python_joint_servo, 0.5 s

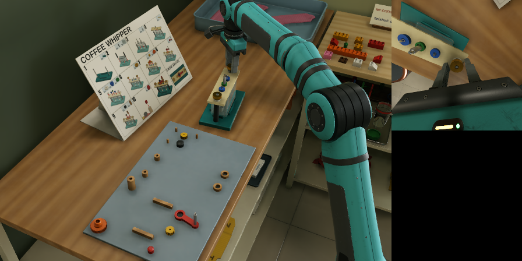R joints 63 28 66 0 86 91, 458 -773 129, 0 0 -100, 45 -89 0, 37. Camera 458 527 980, 7 -74 -67, -100 -10 1
arm.servo_j([1.096, 0.481, 1.151, 0.000, 1.507, 1.581])
arm.gripper.move(0.037)

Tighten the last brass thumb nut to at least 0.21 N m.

arm.servo_j([1.097, 0.483, 1.149, 0.004, 1.510, 0.363])
